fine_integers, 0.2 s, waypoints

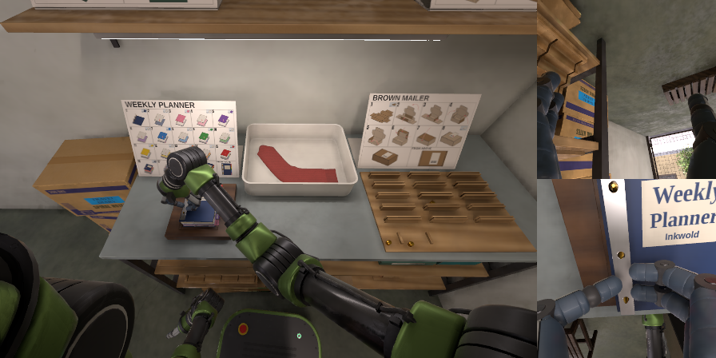R 447 321 881, 0 0 -100, 11 -99 0, 7, tips 0 -13 129, 12 11 131, -12 11 131. L 159 366 460, 9 49 -87, -89 44 16, 126, tips 0 75 145, 12 -74 147, -12 -74 147. Base. Head 6 53. Camera 106 9 1522, 60 6 -80, 10 -100 0
44670,32094,88075,31330,1664,48,650,0,-1274,12909,1152,1092,13089,-1151,1080,13095,15928,36561,46016,-14044,23582,5545,12610,0,7518,14543,1152,-7408,14654,-1151,-7408,14653,0,0,0,985,9193

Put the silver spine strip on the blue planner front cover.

44666,32184,87531,31339,1663,55,0,0,-954,12749,1152,891,12957,-1151,857,12956,15930,36554,46018,-14041,23575,5549,12610,0,7520,14542,1151,-7410,14652,-1152,-7410,14652,3,3,2,970,9188
